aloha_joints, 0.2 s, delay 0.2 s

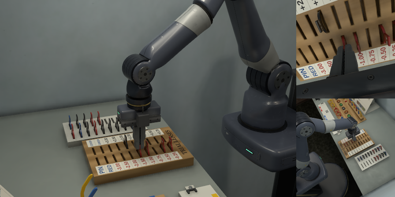R joints -4 38 85 0 57 -81, 529 30 62, 0 0 -100, -100 9 0, 2. Torso joints 456. Camera 872 857 609, -37 -83 -41, -91 41 0
[-0.063, 0.672, 1.477, -0.001, 0.989, -1.413, 0.02, 0.456]

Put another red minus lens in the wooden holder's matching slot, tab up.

[-0.062, 0.673, 1.476, -0.001, 0.989, -1.414, 0.12, 0.456]
